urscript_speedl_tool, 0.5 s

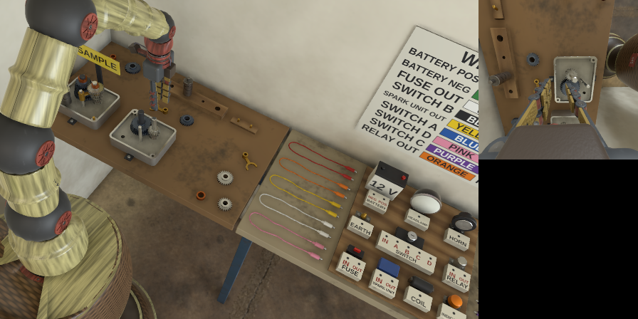R -88 1012 910, 1 100 -1, -42 0 -91, 33. Base. Camera 1169, 13 81 57, 99 -16 0

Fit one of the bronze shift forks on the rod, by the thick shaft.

speedl(in_tool([-0.033, -0.140, 0.131, -0.01, -0.01, -0.64]), a=5)
rq_move(191)
set_base([0.000, 0.000, 0.000])
